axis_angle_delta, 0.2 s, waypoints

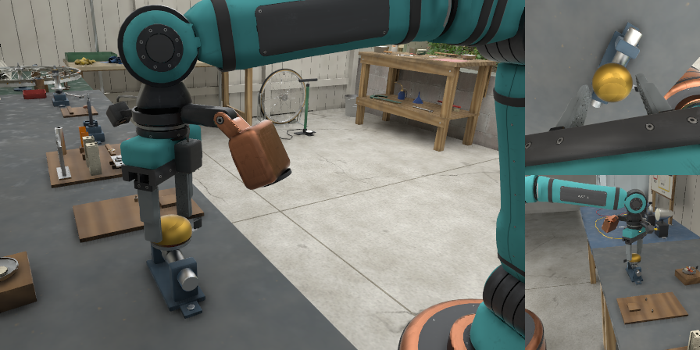R 568 554 101, 0 0 -100, 16 -99 0, 65. Camera 230 903 356, 46 -81 -37, -87 -50 2

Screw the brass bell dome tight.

position: 0.0 0.0 0.0; rotation: -0.02 -0.01 1.00 25.0
